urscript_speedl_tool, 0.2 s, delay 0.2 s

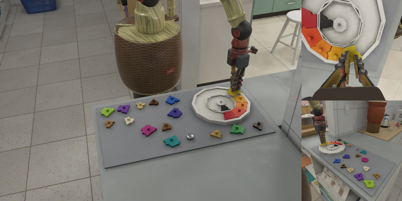R 340 852 1202, 0 100 0, -42 0 91, 10. Base. Camera 922, -3 60 80, 100 6 0

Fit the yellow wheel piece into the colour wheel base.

speedl(in_tool([-0.001, -0.001, 0.009, 0.00, 0.00, 0.00]), a=5)
rq_move(242)
set_base([0.000, 0.000, 0.00])
